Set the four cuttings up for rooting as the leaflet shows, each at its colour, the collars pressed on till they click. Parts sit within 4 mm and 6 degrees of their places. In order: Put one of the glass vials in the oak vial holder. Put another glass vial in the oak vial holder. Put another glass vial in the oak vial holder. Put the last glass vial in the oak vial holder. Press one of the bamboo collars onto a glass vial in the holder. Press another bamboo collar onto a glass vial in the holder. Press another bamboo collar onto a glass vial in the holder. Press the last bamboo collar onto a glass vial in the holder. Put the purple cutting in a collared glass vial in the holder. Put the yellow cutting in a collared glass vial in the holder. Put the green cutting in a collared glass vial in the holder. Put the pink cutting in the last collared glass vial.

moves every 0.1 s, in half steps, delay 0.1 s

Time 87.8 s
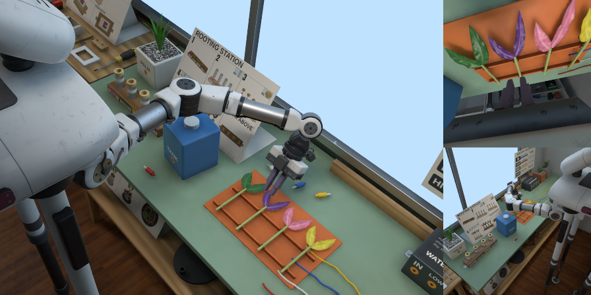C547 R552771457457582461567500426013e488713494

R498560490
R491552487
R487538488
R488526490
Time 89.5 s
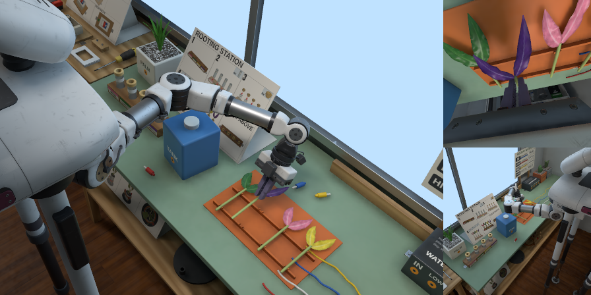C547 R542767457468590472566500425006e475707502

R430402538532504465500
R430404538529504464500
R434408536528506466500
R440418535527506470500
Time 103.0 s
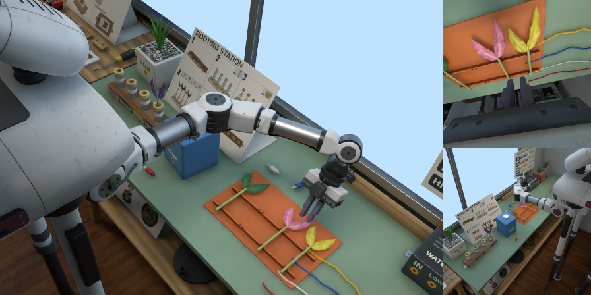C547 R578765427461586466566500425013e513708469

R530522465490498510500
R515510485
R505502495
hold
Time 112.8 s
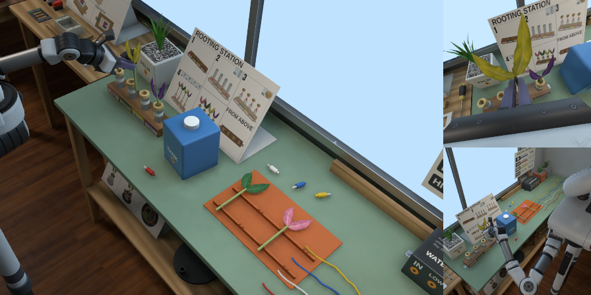C547 R447732556568558544554500416006e322719505

R520532520
R508532509e510528498
R502530502
R500536500
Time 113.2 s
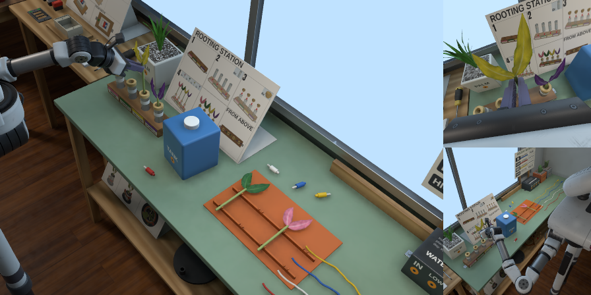C547 R450738559569558545554500416006e325724506

R498546500
R498560500
R500570500
R500562500e498520488
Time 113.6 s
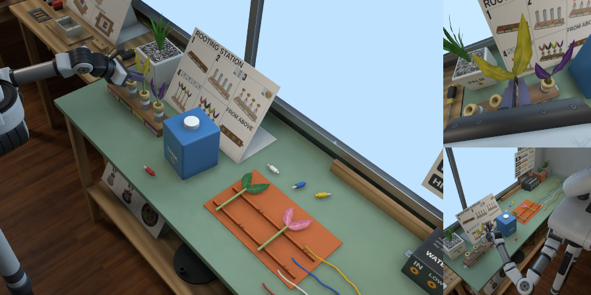C547 R449751559569558545554500416006e325731503

R500548500e493496497
R498526500
R498508500498500500500
hold
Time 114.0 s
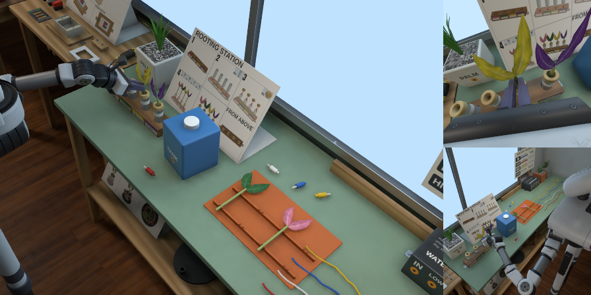C547 R449757559568558544554500416006e324731502

hold
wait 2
R502510500
R502520502
R502520502
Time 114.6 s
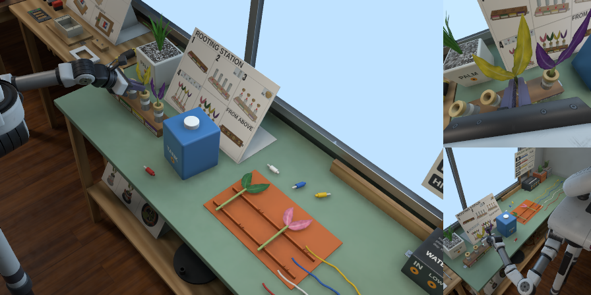C547 R450759559569558544554500416006e324732502

R500514500500500500510
R500508500500500500507
hold
R500500500
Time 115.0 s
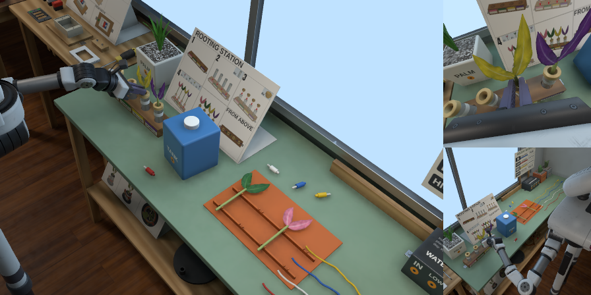C547 R450761559569558544554500416016e325733502

R498500498
R484498491
R472498481
R476490470497500505500
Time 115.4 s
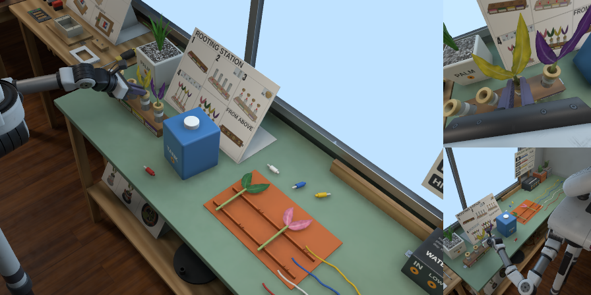C547 R447761557569558544554500416013e322732499

R488480460494498509500
R511468443489496518500
R532456426483496526500e550446567
R546448415478496533500e577428591
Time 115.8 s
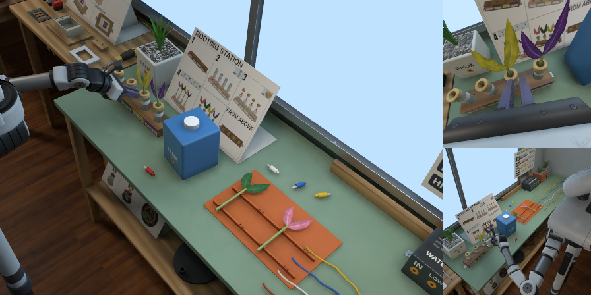C547 R446757549563565542555500417013e322727502

R554444412476494535500e607414599
R560440415476494535500
R566438422474494536500
R567440436476494533500
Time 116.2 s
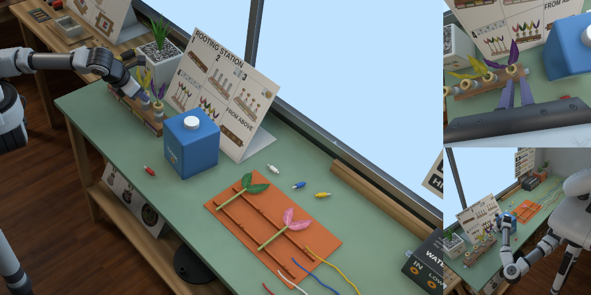C547 R459744529540586530559500419013e351705525

R563442449479496527500
R550454464484498520500
R535470479488498513500
R517486493
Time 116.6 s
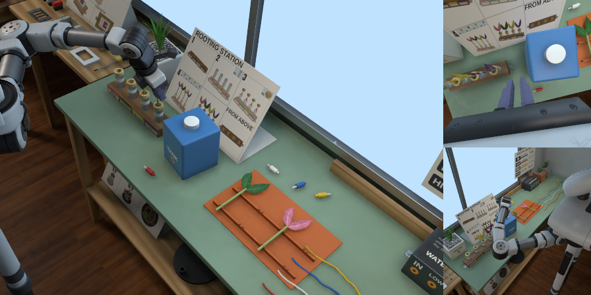C547 R471733519523596518562500421013e373693531

R506496499498500502500
hold
R500500500
hold
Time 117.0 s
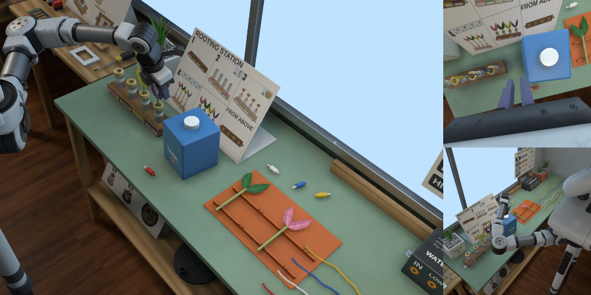C547 R472732518521597516562500421013e374692531

hold
B503497500
B512490500
B525481500
B535473499
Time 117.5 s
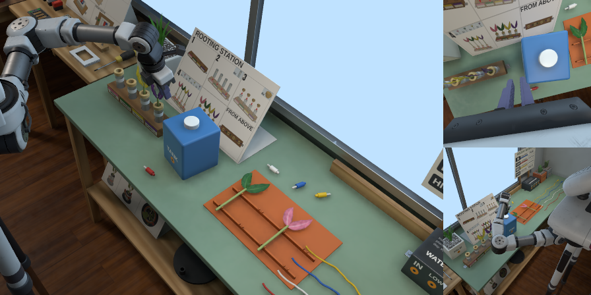C547 R474731518521596516562500421013e376692531

B541469499
B542468500
B538471500
B530477500
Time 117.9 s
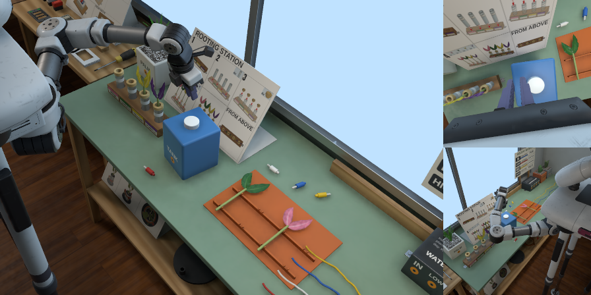C547 R499732520521597516562500421013e403692532

B518487500
hold
hold
hold
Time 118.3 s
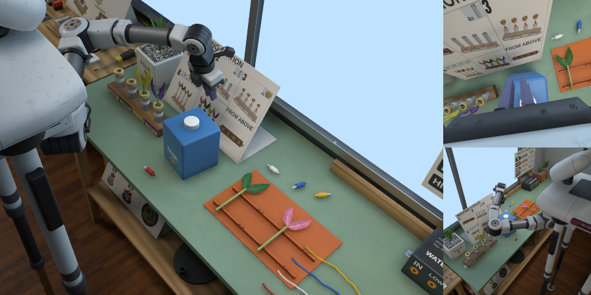C547 R508732521520597516562500421013e409692533

hold
hold
hold
hold
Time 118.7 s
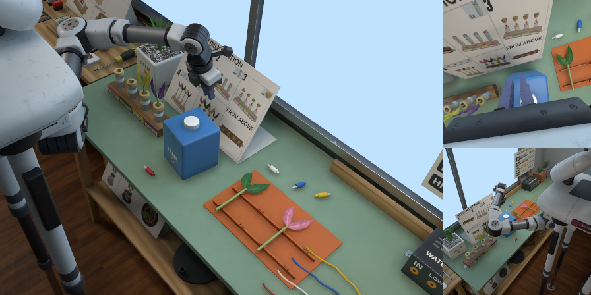C547 R507732521521597516562500421013e408692533

R511504485495500505500
R526510468490500512500
R545518448486498521500
R560524431481496526500
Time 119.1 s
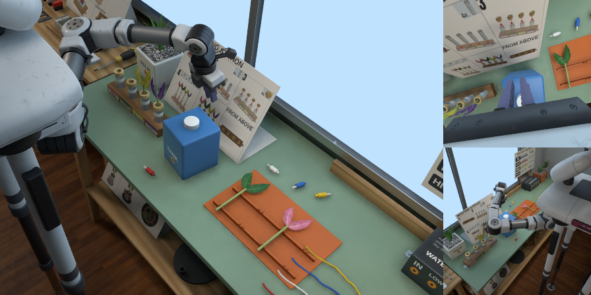C547 R509733517517598512562499421013e414692533

R570528421475496529500
R571534415474498532500e631500472
R564548414474498532500e625502463
R553562416472496532500e612524459
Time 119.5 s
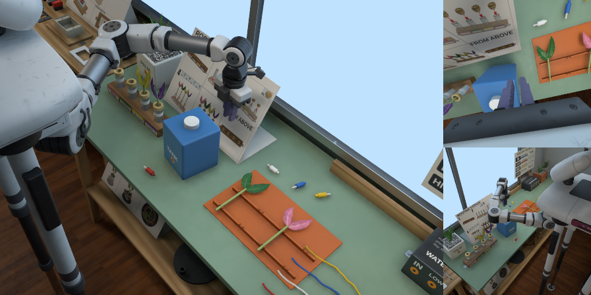C547 R523739501494600495564500423013e441691530

R539576419472496532500
R527586423474496532500
R521582431475496529500
R516572440476498525500
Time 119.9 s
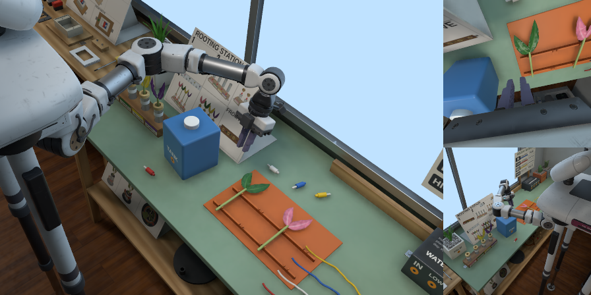C547 R533755483470592475566500425013e462700521

R511554455483498518500
R509536472488498511500
R504516487
R501504496498500502500
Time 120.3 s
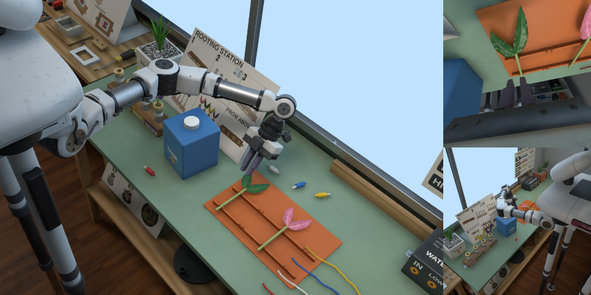C547 R536768473457582461567500426013e472711513

R500500500
hold
hold
hold
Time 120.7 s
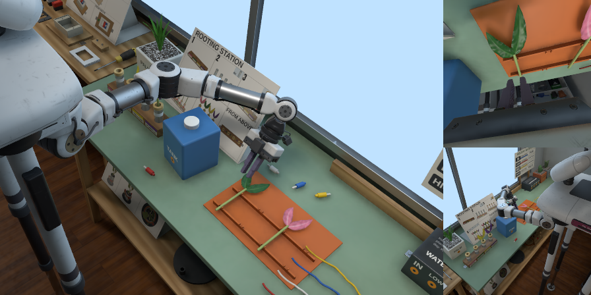C547 R536768473457582461567500426013e473711513

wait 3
R502516500
R504536499
R504554497
R501562494
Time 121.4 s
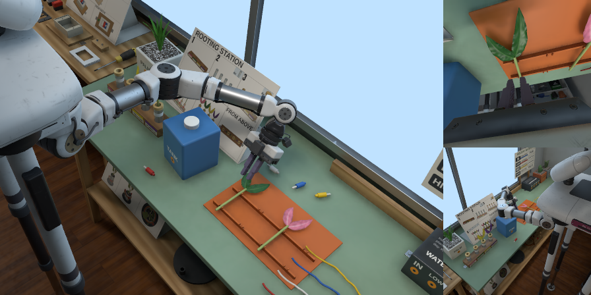C547 R536773473457582461567500426013e473715512

R494554491
R489540488502498498500
R488526490
R491518494
